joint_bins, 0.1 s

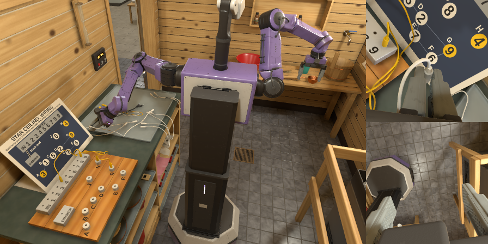R joints 156 -15 -54 116 52 -77 -43, 349 -472 361, 0 0 -100, 0 -100 0, 94. L joints 84 45 -61 135 -39 80 -87, -132 625 176, -29 72 -63, 74 59 32, 11. Torso joints 836. Base. Camera -1022 -72 1023, 77 18 -62, 23 -97 1

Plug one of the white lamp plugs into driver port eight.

128 128 128 128 128 128 128 255 118 145 145 121 134 136 96 1 128 128 128 128
